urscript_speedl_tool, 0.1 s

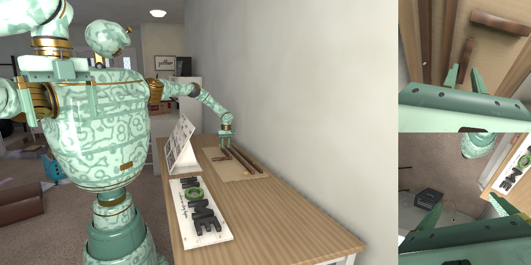R -294 89 435, 0 100 -1, 59 1 81, 110. L 177 488 1305, -1 100 0, -98 -1 -21, 30. Base. Camera 548, 0 29 96, 100 1 0

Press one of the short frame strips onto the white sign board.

speedl(in_tool([0.000, 0.000, 0.000, 0.00, 0.00, 0.00]), a=5) # right
rq_move(0) # right
speedl(in_tool([0.000, 0.000, 0.000, 0.00, 0.00, 0.00]), a=5) # left
rq_move(185) # left
set_base([0.000, 0.000, 0.00])
